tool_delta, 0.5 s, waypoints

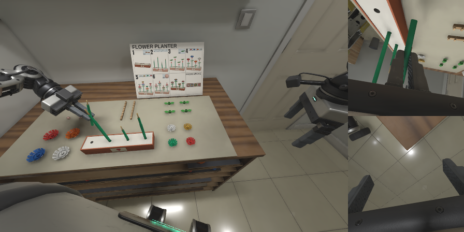R 374 292 218, 0 100 0, 40 0 92, 110. L -337 340 311, 69 69 -21, 23 6 97, 8. Base. Camera 468, 0 74 68, 100 0 0

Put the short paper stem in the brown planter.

R479520534499500530500 L495439512505462510492 B500500500
